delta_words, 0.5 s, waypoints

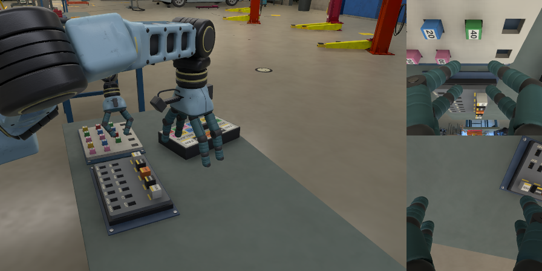R -19 325 590, 0 100 0, -68 0 73, 112, tips 19 -66 131, 19 66 131, -19 66 131, -19 -66 131. L -303 539 1067, 20 89 -41, 90 0 43, 33, tips 19 24 131, 19 -24 131, -19 -24 131, -19 24 131. Base. Camera 599, 1 46 89, 100 -2 0

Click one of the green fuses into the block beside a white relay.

R right 1 tipaway 0 L left 12 down 12 away 23 tipaway 1 cw 1 tipleft 1 close 1t500499499m500500500r500500500 B500499500
